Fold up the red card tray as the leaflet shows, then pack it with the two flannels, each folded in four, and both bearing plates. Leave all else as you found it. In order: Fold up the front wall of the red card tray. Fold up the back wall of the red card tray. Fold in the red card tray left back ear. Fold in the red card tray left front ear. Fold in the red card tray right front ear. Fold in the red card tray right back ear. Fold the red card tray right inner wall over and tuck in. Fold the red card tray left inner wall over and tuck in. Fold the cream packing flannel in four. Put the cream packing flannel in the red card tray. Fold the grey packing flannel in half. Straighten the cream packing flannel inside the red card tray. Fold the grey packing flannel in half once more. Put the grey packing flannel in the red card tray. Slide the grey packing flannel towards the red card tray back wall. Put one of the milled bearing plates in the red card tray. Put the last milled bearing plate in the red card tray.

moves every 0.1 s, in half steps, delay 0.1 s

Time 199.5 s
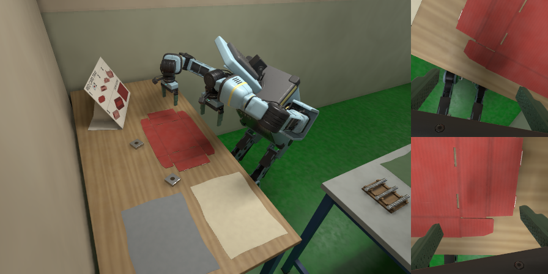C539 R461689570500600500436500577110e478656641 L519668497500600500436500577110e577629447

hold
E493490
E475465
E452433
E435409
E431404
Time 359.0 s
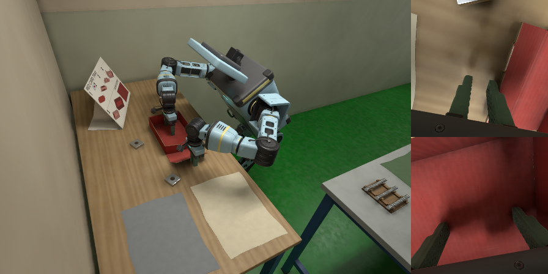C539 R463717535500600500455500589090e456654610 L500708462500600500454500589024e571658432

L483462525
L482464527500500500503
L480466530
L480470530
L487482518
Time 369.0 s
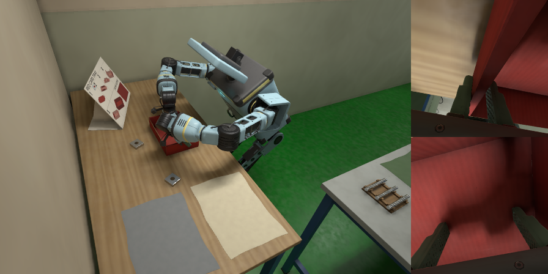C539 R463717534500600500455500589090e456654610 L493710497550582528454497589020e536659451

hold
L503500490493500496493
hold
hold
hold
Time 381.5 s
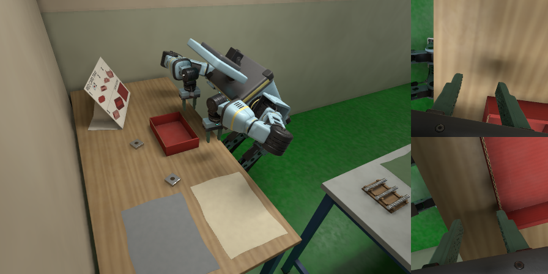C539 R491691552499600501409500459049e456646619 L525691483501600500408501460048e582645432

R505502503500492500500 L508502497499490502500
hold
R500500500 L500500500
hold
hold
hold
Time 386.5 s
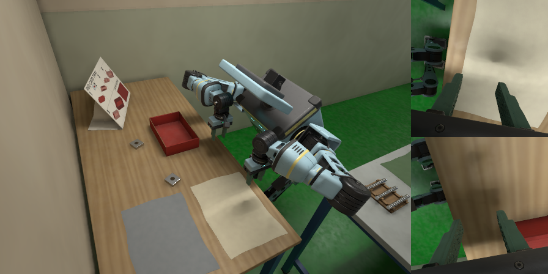C539 R530691488499600501411500455049e494647554 L565691418500600500410500456048e623645368

B499509500
B499510500
B499510500
B499510500
B499510500
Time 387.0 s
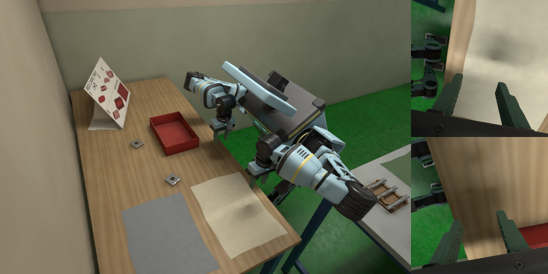C539 R532691484499600501411500455049e496647550 L567691414500600500410500456048e625645364

B499511500
B500511500
B500511500
B499510500
B499510500
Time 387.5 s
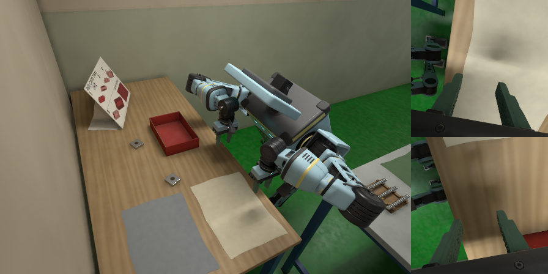C539 R535691478499600501411500455049e500647544 L570691409500600500410500456048e628645358

B499510500
B499510500
B499509500
B499508501
B500508501
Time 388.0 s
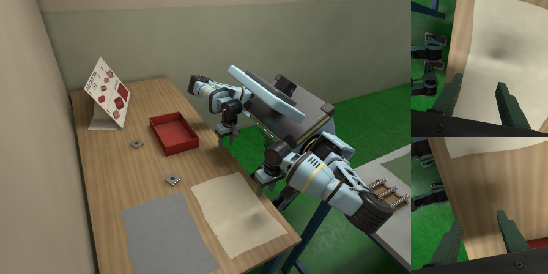C539 R538691474499600501411500455049e502647541 L573691405500600500410500456048e631645354

B500508500
B500507500
B499506500
B499505500
B500504500
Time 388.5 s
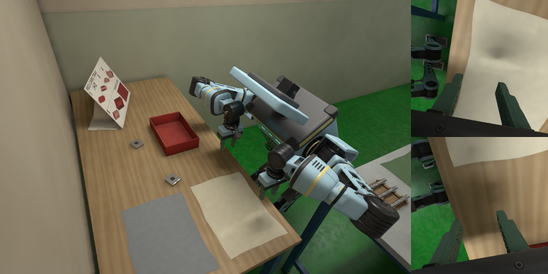C539 R540691471499600501411500455049e504647537 L575691401500600500410500455048e633645351

B500504500
hold
B500502500
hold
hold
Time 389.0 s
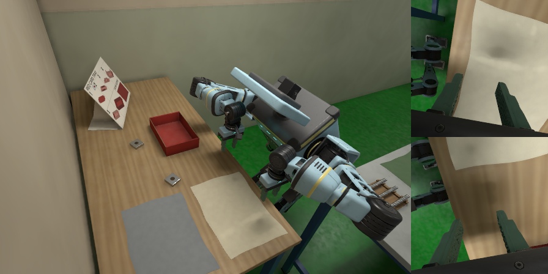C539 R541691469499600501411500455049e505647535 L576691400500600500410500455048e634645349

hold
hold
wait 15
B499500503
B497500514
B494500530
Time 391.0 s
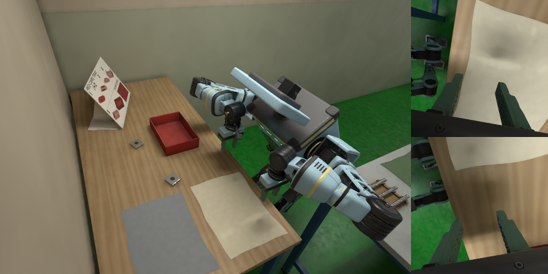C539 R541691469499600501411500455049e505647533 L577691400500600500411500455048e637645350

B492500540
B493500536
B496500520
hold
hold
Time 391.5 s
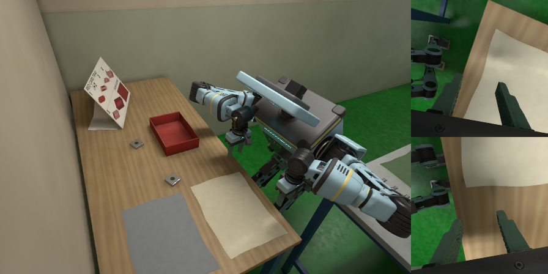C539 R548691460499600501416500445049e504647522 L591691396500600500416500445048e654645352

hold
hold
hold
hold
hold
hold
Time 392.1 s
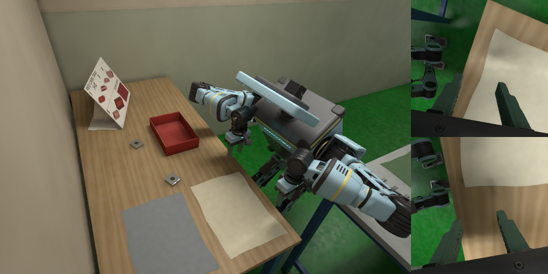C539 R547691461499600501416500445049e504647522 L590691396500600500416500446048e653645352

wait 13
R504506493500502500500 L499506490500502500500
R507514486500504500500 L499514480500504500500
R509522479500506500500 L499520473500506500500
R511526476498506499500 L498524470500506500500
R514530476498506499500 L498530467500506500500
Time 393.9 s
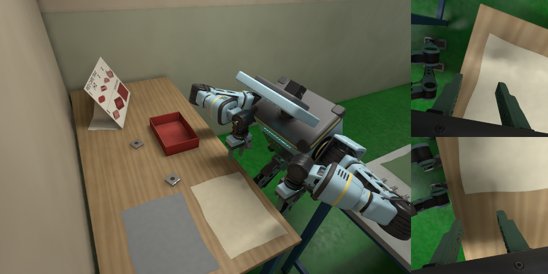C539 R549695456499600500414500449049e505648518 L589695390500600500414500449048e656649351

R514536476500508500500 L496534466500506500500
R511540476500506500500 L496538466500506500500
R510540478498506499500 L498540470500506500500
R508540484 L498542474500506500500
R508540488500504500500 L496542481
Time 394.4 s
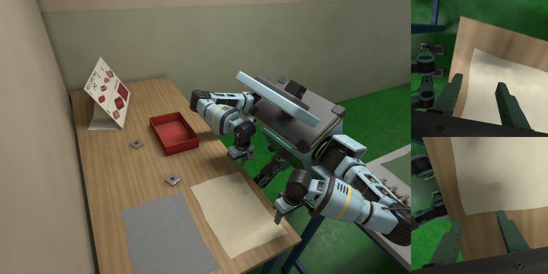C539 R552705451500600500411500454049e506653512 L589704382500600500411500453048e659654350

R505540492 L497540483500502500500
R504536491500502500500e501514491 L499536487500502500500e506510499
R502530494e501510496 L498532492500502500500e504504501
R502522497e499510497 L499524494
R503514499 L499514497
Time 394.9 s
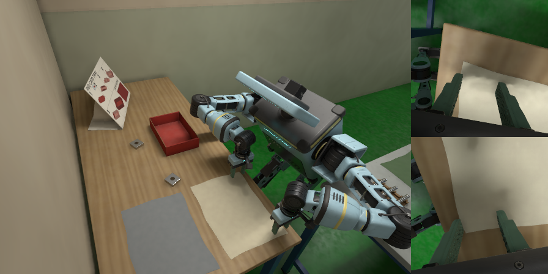C539 R553715449500600500410500455049e506658508 L588715379501600500410501456048e659657350

hold
L500500500
hold
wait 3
R500504500 L500504500
R500506500 L500506500
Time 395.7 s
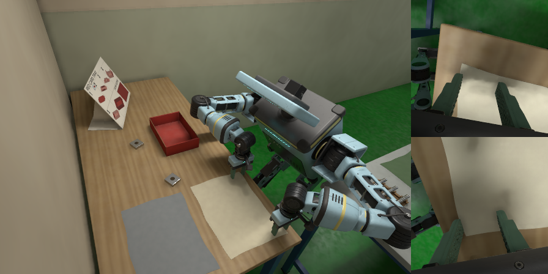C539 R553715448500600500410500455049e506659508 L588715378500600500410500456048e660657350

R500506500 L500506500
R500504500 L500506500
R500506500 L500506500
R500506500 L500506500
R500506500 L500506500
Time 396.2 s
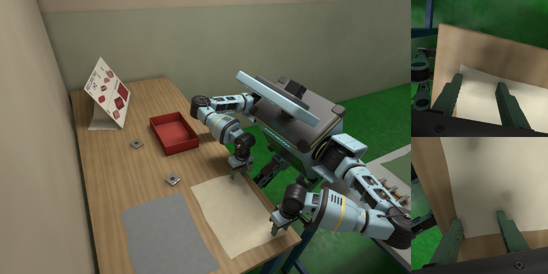C539 R553717449500600500410500456049e506660508 L588717378500600500410500456048e659658350

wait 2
R498504499 L500504500
L500506500
R500506500
hold
R500506500500502500490 L500506500500502500492
R500506500500502500490
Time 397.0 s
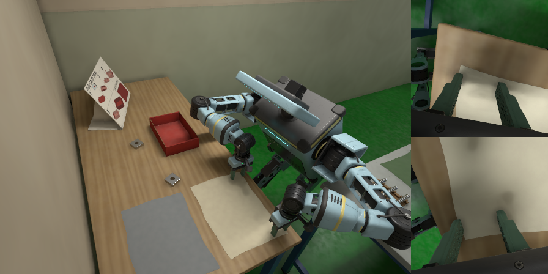C539 R553717448500600500410500456045e506660508 L588717378500600500410500456048e660658350

R498506499500500500497
R497506501500500500504
R499506502500500500493 L502506501501500498496
hold
hold
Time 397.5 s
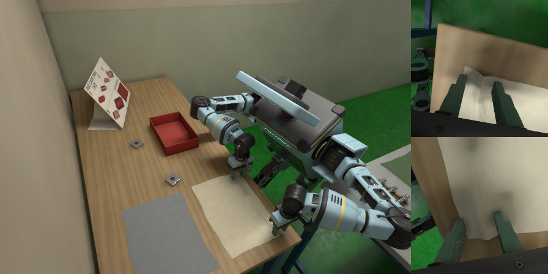C539 R553717448500600500410500456035e506660508 L588717379500600500410500456037e659658350

hold
R498506499500500500495 L500506500500500500493
hold
hold
hold
R500508500500500500494 L501506498501500498495
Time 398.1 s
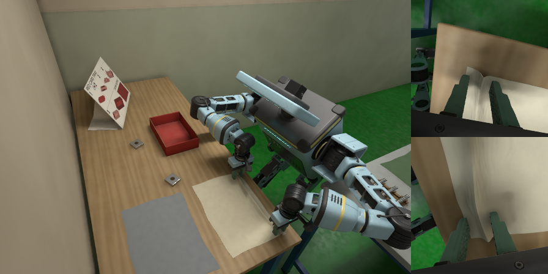C539 R553717448500600500410500456030e506660508 L588717379499600500410499456030e660658350

hold
R499506502
hold
R500506500502500501494 L501508498500500500494
L501506498
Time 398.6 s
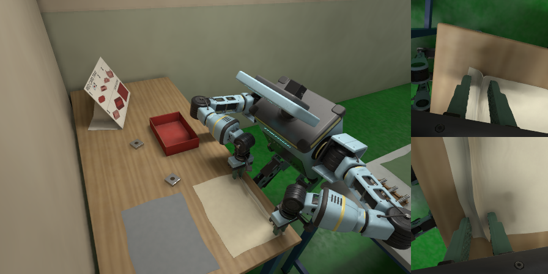C539 R553717448500600499410500456019e506660509 L588717378500600500410500456020e660658350

hold
hold
R498506499501500498495 L502506501501498498494
hold
R497506501500500500500
hold
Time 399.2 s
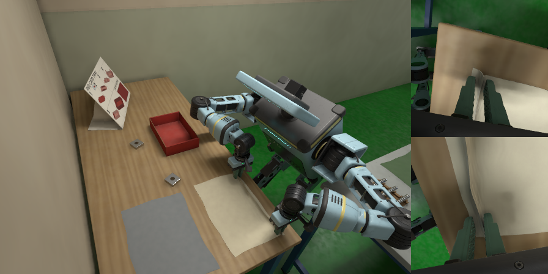C539 R553717448500600500410500456014e506660508 L588717379500600500410500456014e660658350

R500506500500500500495 L501508498500502500495
hold
L500506500
hold
R499508502500500500497 L501506498501500498497
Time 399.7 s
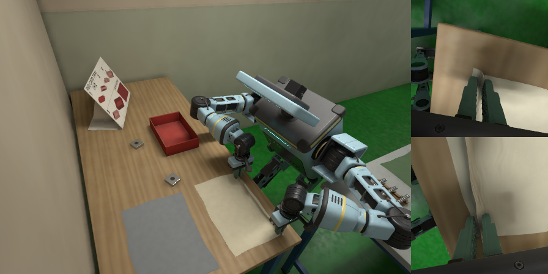C539 R553717448500600500410500456009e506660508 L588717379499600500410499456009e660658350

R499508502500500500497
R500506500 L500506500498500499504
hold
L501506498500500500495
hold
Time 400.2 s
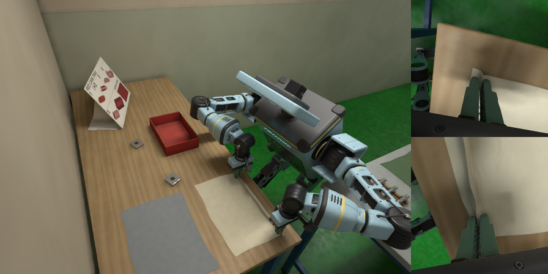C539 R553717448500600500410500456004e506660508 L587717379500600500410499456004e659658350

hold
hold
hold
R499508502
hold
R500506500
hold
hold
hold
hold
hold
hold
hold
R499508502
hold
R500506500
hold
hold
hold
hold
hold
hold
hold
R499508502
hold
R500506500
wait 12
R499508502
hold
R500506500
hold
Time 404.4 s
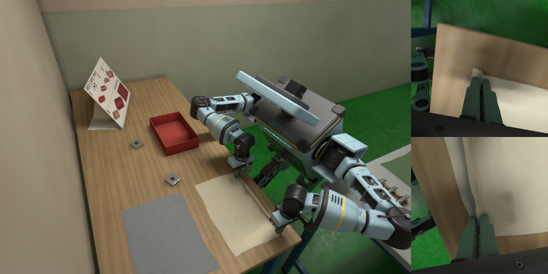C539 R553717448500600500410500456004e506660509 L588717378499600500410499456003e660658350

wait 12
R499496502501500498500 L501496498501498496500
R499486502502500497500 L499486497502498494500
R496476499503500495495 L495476497502500494500
R494472498504500493500 L493472496503500492500
R489470495505500492500 L490470493504500491500
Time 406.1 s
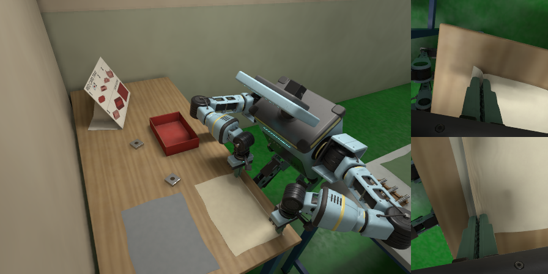C539 R553714448502600501410502456002e506659509 L587714378503600501410503456003e658657350

R486470493507500490500 L487470491505500489500
R482472491508500488500 L482472491506500487500
R481474490506500487500 L481474490506500487500
R478478490506500487500 L479478488506500487500
R476482489506500487500 L477482487506500487500
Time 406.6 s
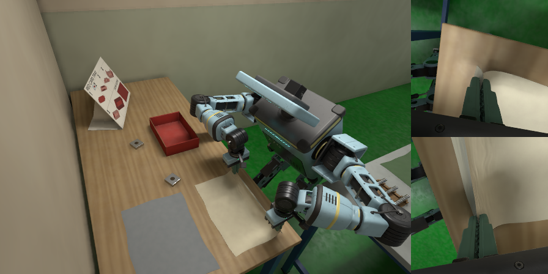C539 R548706446513599506411514456002e506658510 L583706376513599506411515456003e650654350

R474484488508502488500 L476484486506500487500
R475488486508502488500 L474486488506500487500
R475492486506500487500 L473492487506500487500
R473496487506500487500 L474496485506500487500
R471498486508500488500 L474498485506500487500e457492510
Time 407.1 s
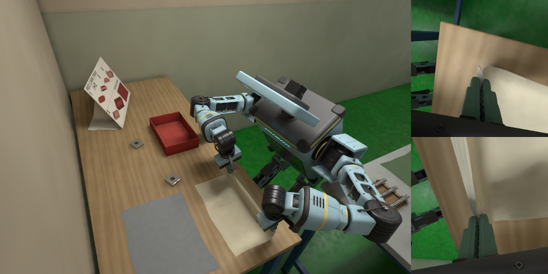C539 R542702443525596512414528458002e506660509 L576702373525596512414528457003e638652351

R473500487507500490500e505502484 L474500485505500489500
R475500486504500491500e504502491 L475500486505500489500
R477498487504500491500e506502487 L476500489504500491500e460496514
R478502490505500492500 L479502488504500491500e460490514
R479502491504500493500 L481500490503500492500e467488514
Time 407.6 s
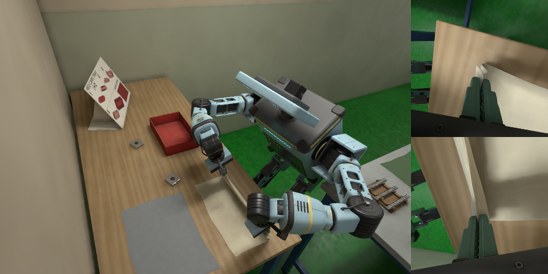C539 R534702439535592517417539460002e507661505 L569702369536592517418540459003e627651354

R489502495 L487502494
R497500498 L497500498
R500498500500500500500
hold
hold
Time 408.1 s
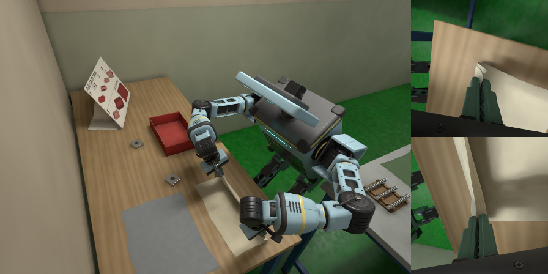C539 R532702438538591519419542460002e508662504 L566702368539590518419543459003e623649356

hold
R492502497501500498500 L492502497501500498500
R486504493503500495500 L486502493503502495500e478492512
R478506490504500493500 L479506491504502493500e469486518
R476508489503500495500e508498484 L475506491503500495500e462490521
R474510488503500495500e509498482 L473510490503500495500e458502520
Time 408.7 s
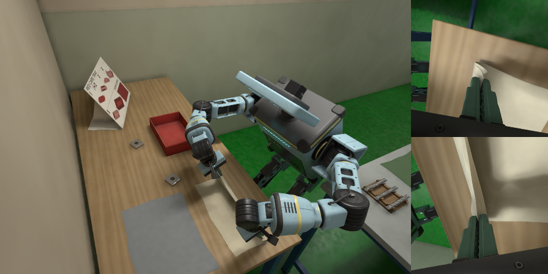C539 R529703437541589520420546461002e509663502 L563703367541589520420546461003e618648359

R473508487503500492500e510502481 L472510489504500493500
R472514489504500491500e513508477 L472514489505500492500
R471516490505500492500e515504477 L470516487503500492500
R472518491504500493500e515498477 L471518490503500492500
R472520491503500495500e516504475 L474520492503502492500
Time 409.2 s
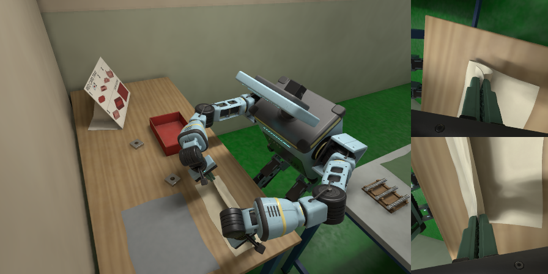C539 R520706434548584524424554463002e513663494 L555706363547585524424553463003e603653367

R477520492503498495500e518512476 L478520493502502494500
R483520493e515512477 L483520493502500497500
R486520496501500498500e511510483 L486520496
R489516498501500498500 L489516498501500498500e474510521
R494510498 L494510498
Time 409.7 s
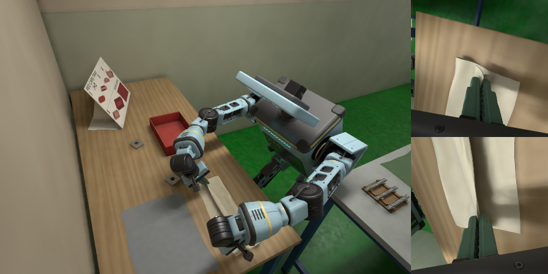C539 R515711432551582526426557464002e516665489 L550711362551582526426557464003e595658372

hold
R500500500
hold
hold
hold
hold
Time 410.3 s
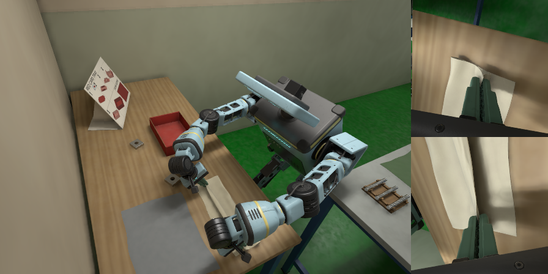C539 R514713432551582526427557464002e517666488 L549713362551582526426557464003e593659374

R500500500500500500520 L500502500500500500520
hold
hold
hold
hold
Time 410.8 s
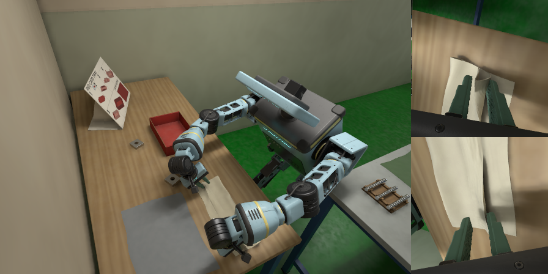C539 R514713432551582526427557464022e517666488 L549713362551582526426557464023e593659374

R497496498 L498496499
R492488495498502499500 L492490497499500497500e478492526
R489484495 L489486495e466488540
R486482496500500500507 L484480495499500502507e466490540
R486476496499502504500 L486476493499500504500e480494530
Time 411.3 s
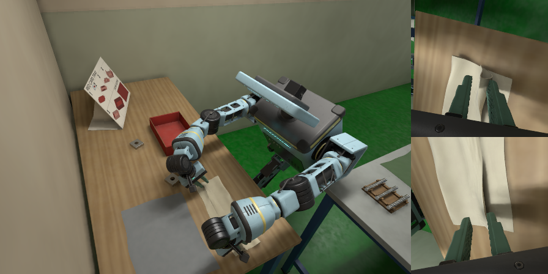C539 R512710431552582525427558464022e518665487 L547710361552581525427558464023e589658379

R488472497500506507512 L486472493499504509510e487488516
R484470502500510512500 L484470492500510512500e497486508
R484468502500514519506 L482470491499514516506e513474494
R483470503500516522500 L487478491500516522500
R484466506500518522500 L488474492501518524500
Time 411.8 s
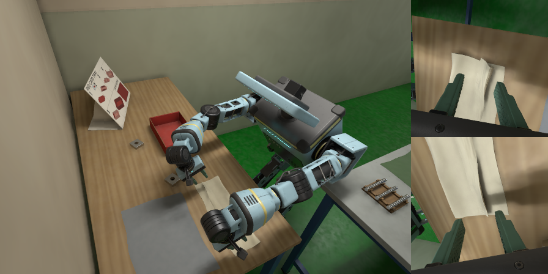C539 R508701431542588520416547472044e516658490 L542702359542588521416547472044e589650381

R486468515498520521500 L493474496500520522500e540454471
R484470521500520519500 L496478499500520519503e540468469
R485472526501520517500 L497480501501520517500e541472474
R489474531501520517503 L500480500501520517500e535474475
R490472541500520514500 L502480501499520516500e534476477
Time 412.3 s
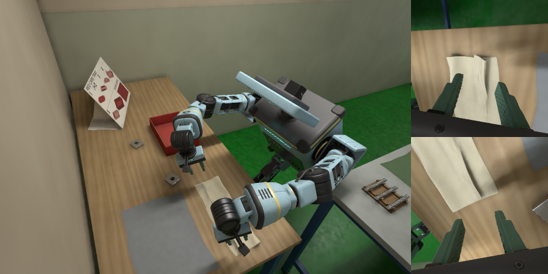C539 R504694436530594514406532488044e511651500 L541697358530594515406532487047e597642375

R492474545500520514500 L503482502500520514500
R493478548500520512500 L505486503501520513500
R494480549500518512500 L508488503500518512500
R497484548501518510500e489482557 L511492505501518510500
R499486545499516509500e493480555 L511494505501516510500e531500478
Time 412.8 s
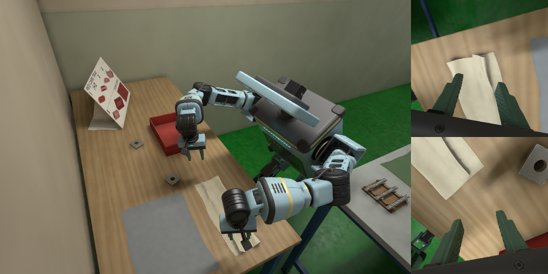C539 R503688449520598509402519506047e506645517 L543693359520597509402520505047e607636370

R497488541500514507500 L509496504500514507500e527504482
R499490535499512504500 L509498504498512506500e520498487
R498496521 L505498503
R500498507500502500500 L502498501502502501500
hold
